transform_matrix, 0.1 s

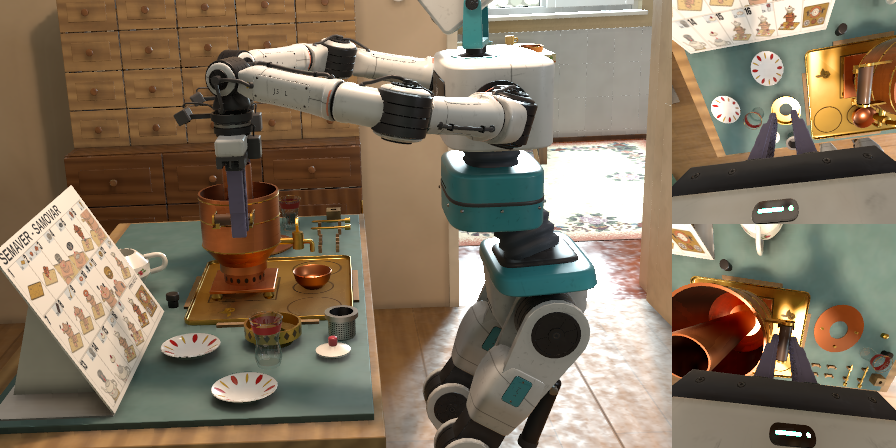R 556 -12 204, 0 0 -100, -2 -100 0, 21. L 530 359 226, 0 0 -100, -2 -100 0, 26. Base. Camera 353 1909 675, 1 -96 -28, -100 0 -4
right matrix: 1.000 -0.024 -0.002 0.556 -0.024 -1.000 -0.001 -0.012 -0.002 0.001 -1.000 0.204; gripper: 0.021
left matrix: 1.000 -0.015 0.000 0.530 -0.015 -1.000 -0.001 0.359 0.000 0.001 -1.000 0.226; gripper: 0.026
base: 0.000 0.000 0.000

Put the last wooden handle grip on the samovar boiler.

right matrix: 1.000 -0.023 -0.002 0.556 -0.023 -1.000 -0.001 -0.012 -0.002 0.001 -1.000 0.203; gripper: 0.036
left matrix: 1.000 -0.016 -0.001 0.530 -0.016 -1.000 -0.001 0.359 -0.001 0.001 -1.000 0.226
